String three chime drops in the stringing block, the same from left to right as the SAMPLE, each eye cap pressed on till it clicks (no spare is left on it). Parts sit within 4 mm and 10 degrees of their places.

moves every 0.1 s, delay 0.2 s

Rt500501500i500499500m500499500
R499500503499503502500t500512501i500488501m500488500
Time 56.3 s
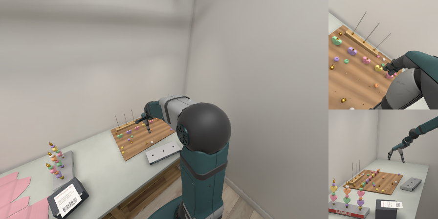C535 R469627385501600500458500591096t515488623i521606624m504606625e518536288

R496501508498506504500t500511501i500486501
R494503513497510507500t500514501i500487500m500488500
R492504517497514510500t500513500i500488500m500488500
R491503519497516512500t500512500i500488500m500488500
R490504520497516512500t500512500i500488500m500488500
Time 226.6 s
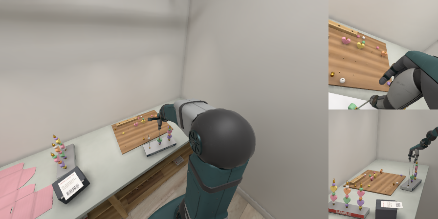C535 R490628385489599499489500599015t515526624i515568625m506543574e523535281

R489513532503484489500
R488516537504484490500
R487518541505485490500
R486520544505485490500
R485522546506485490500
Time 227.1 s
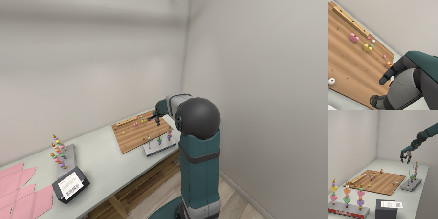C535 R486634401508600503462500593015t515526624i515568625m506543574e518539297

R484523547507485490500
R484523548508485491500
R485523549508486491500
R485523549509487491500
R485523548509487492500
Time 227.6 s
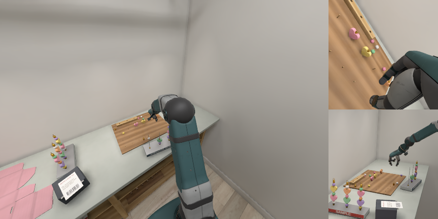C535 R479645426523596517439501579015t515526624i515568625m506543574e511551320

R485523548510488492500
R485523549510489492500
R485523549510490493500
R485523548511490493500
R487521543510492494500
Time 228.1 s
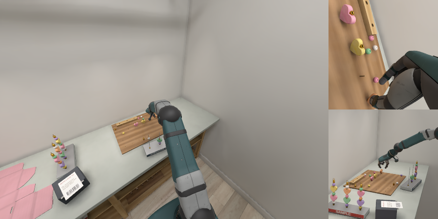C535 R473656449531589534425501566015t515526624i515568625m506543574e504570338

R489517536509494495500
R492511524506496497500
R496504511
hold
hold
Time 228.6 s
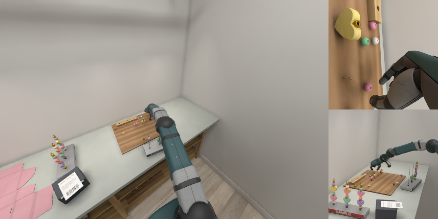C535 R467665470534579550417501555015t515526624i515568625m506543574e501594349

hold
hold
R499507500
R499514501
R499518501
R500515501501500500500
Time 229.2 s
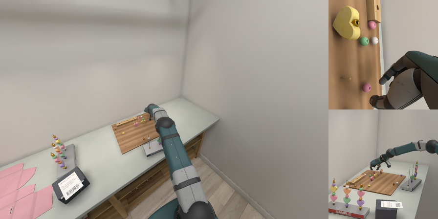C535 R467666470534579551417500555015t515526624i515568625m506543574e500595350

R500508500
hold
hold
Rt500504500i500495500
hold
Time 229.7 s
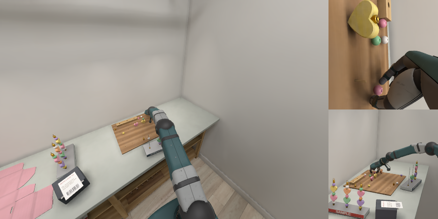C535 R467672470534579552416500555015t515526624i515568625m506543574e500599351

Ri500495500
Rt500503500i500494500
Rt500503500i500495500
Ri501494500
Rt500501500i500497499
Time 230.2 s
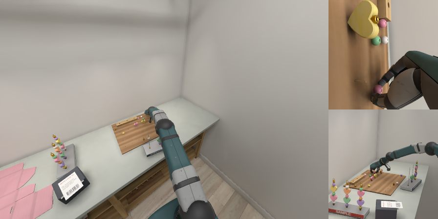C535 R467672470534579552416500555007t515530624i515561626m506543574e500599351

Rt501504499i501494498m500500497
R500501500
Rt501507498i501494498m500500497
Rm500500497
Ri501495499m500500497
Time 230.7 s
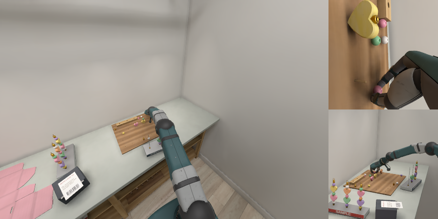C535 R467672470534579552416500555006t515530624i516559625m506543572e500599351

Rm500500497
R500498500
R500488500t500506499m500501498
R501477497
R505472481
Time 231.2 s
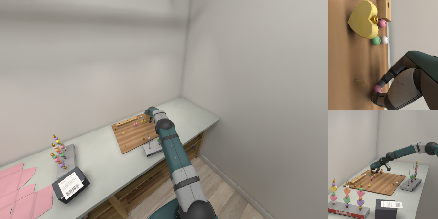C535 R467671470534579552416500555005t515531624i516559626m506544568e500599350

R509474463
R512476452
R514478449499500500500
R515480448
R515480447499499499500
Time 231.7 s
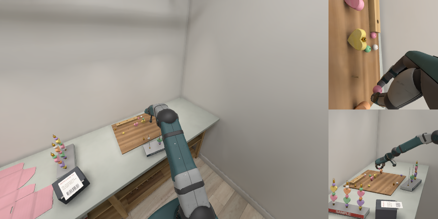C535 R470658456533578552416499555006t515531624i516559626m506545567e502577342

R515480447
R515480448
R515480449
R515479448499500500500
R515479448t502506499
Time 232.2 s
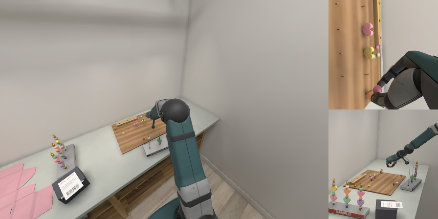C535 R477649431533578553415500553006t515531624i516559626m506545567e508554323

R515480448499500500500
R515480448
R515480449499499500500
R515480449
R514481450499499499500
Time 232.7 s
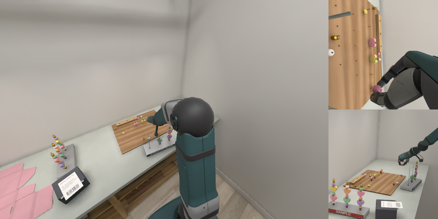C535 R484638402532579553415499553006t516531625i516560626m506545567e515540299

R512483457
R509487468
R505493483499500500500
R502498494
hold
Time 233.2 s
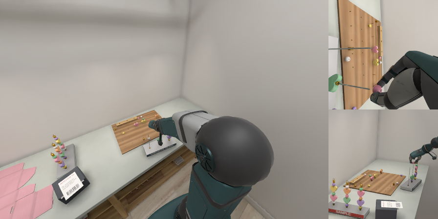C535 R490629381531579553414500551006t516531625i516560626m506545567e524535275

hold
hold
R500502501
R499504502
R499506501
R500509500
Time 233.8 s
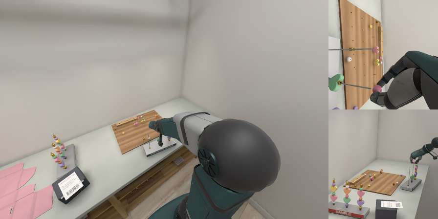C535 R490630380532579553414500551006t516531625i516560626m506545567e524535273

R500519500
R500530500
R500538500
R500540499
R500532500
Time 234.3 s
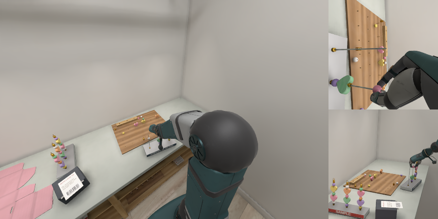C535 R490637381532579553414500551006t516531625i516560626m506545567e522535279

R500522500
R500510499
R500503499
hold
hold
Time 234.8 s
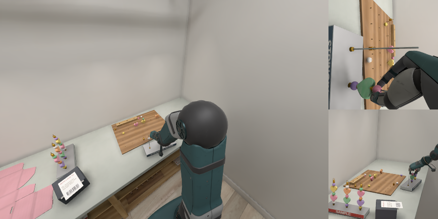C535 R490652380532579553414500551006t516531625i516560626m506545567e518537291

Rt500503499i500497499
Rt501500500i500499500
Rt500498500i500502500
Rt500496500i500504500
Rt500492499i500510499m500500502
Rt499494500i499508500
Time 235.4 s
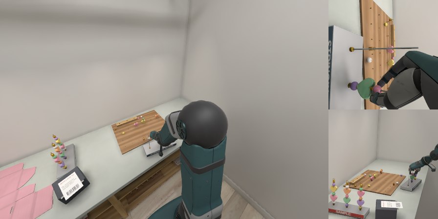C535 R490652380532579553414500551008t516530625i516560626m506545567e518537291

Rt499498500i499505500m500500502
Rt499501500m500500502
R500493500i500499500m500500502
R500480500m500500502
R500465501t500501500m500500502
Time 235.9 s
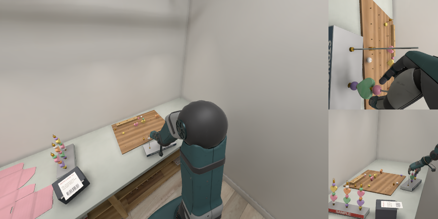C535 R490651380532579553414500551017t515524624i515569626m506544570e518537291

R500453502m500500502
R499457513498502501500t500502500i500496499m500499503
R497473531496505502500t500505499i500493498m500499500
R496494547495507503500t500501500i500497499m500500502
R496510553494508504500t500504499i500496499m500500499
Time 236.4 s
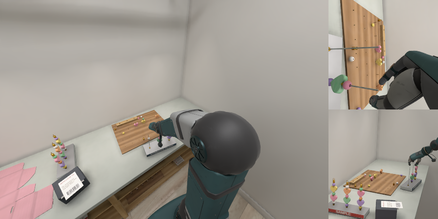C535 R490633384532580551415500553014t515526624i515566625m506544573e522535279

R497517553495508504500m500500497
R496520553495508505500
R496521554495508505500t500498501i500504501m500500502
R496521554495508505500m500500502
R496521554496508505500m500500502
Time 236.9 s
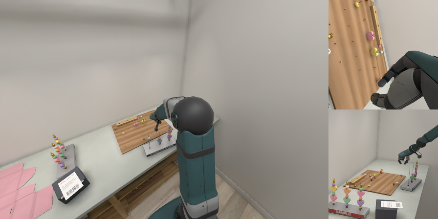C535 R488639410532587538424501565007t515530623i516561624m507543570e516540301

R495521554496509505500m500500502
R496521553496509506500
R496521553497509506500
R496521553497509506500
R495521554497509506500
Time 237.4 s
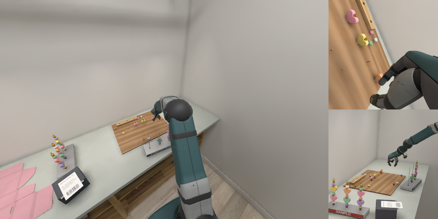C535 R486650436529593524434501576012t515527624i516566625m507543574e511556326

R496519548497508505500
R497516539498506504500
R498510526500504503500
R499505512
R500501503501501501500
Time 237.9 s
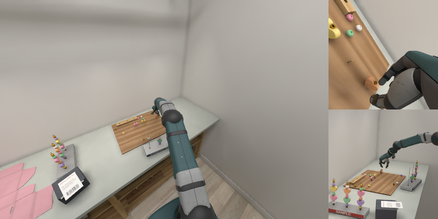C535 R484659459524596514445501584012t515527624i516566625m507543574e508581346

hold
hold
hold
R496505505
R493509510500499500500
R493514510
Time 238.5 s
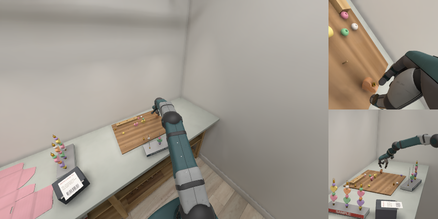C535 R483659461523596515447500585012t515527624i516566625m507543574e508585348

R496514506
R498514502
R499513501
R500509500
hold
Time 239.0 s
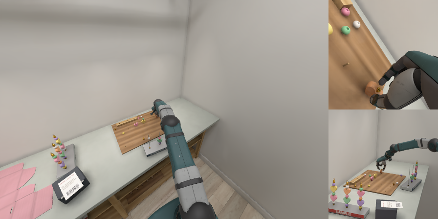C535 R481665465523596515446500584012t515527624i516566625m507543574e507593351

hold
Rt500506500i500496500
hold
Ri500496500
Rt500505500i500496500
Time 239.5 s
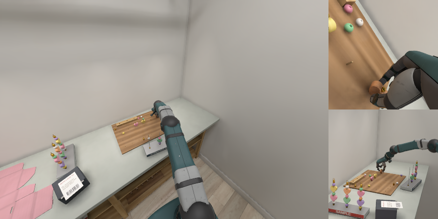C535 R481668465523596515446500584008t515530624i516564625m507543574e507594351

Rt500504500i500496500
Rt499500500i500496500
Rt500499499
Rt500505499i500497499m500500499
Rt501508498i501496498m500500497
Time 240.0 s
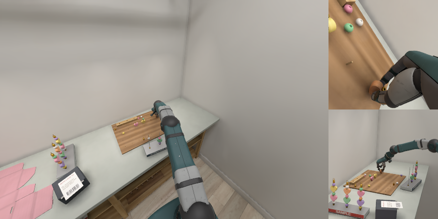C535 R481668465523596515446500584003t515533625i516559626m507543575e507594351

hold
Rm500500497
Rm500500497
Rm500500497
R500498500
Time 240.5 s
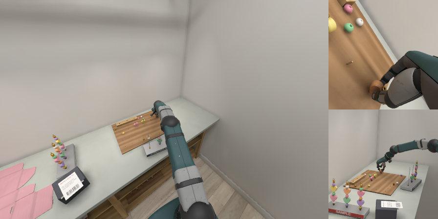C535 R481668465523596515446500584001t515535624i516559625m507544571e507594351

R500488500i500495499m500500497
R500477499
R500470494
R501469485
R504472470500499500500
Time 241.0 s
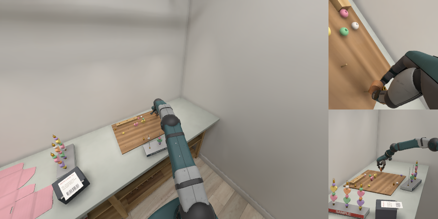C535 R481663465523596515446500584001t515535624i516559625m507544567e507592350

R506476456
R506479448499499500500
R506480447499499500500
R506481448
R507481448499499500500
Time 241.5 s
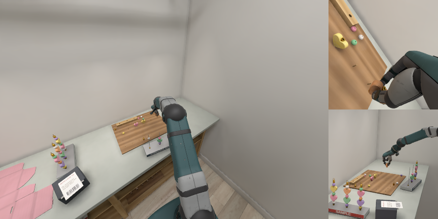C535 R483649446523596516445499583001t515535624i516559625m507544567e509568337

R506481448
R506481448498498499500
R506481448
R506481448499499500500
R506480448499499500500
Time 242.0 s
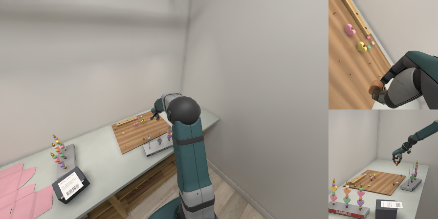C535 R486639419523596517442499582001t515535624i516559625m507544567e513548316

R506480448499498500500
R506481448
R506482450499498500500
R505484458
R503488468499498500500
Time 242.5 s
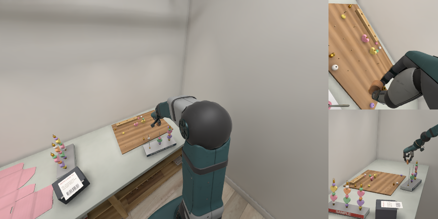C535 R489629392522596517440499580001t515535624i516559625m507544567e519537290

R501493483
R500497494
hold
R500500501499500500500
hold
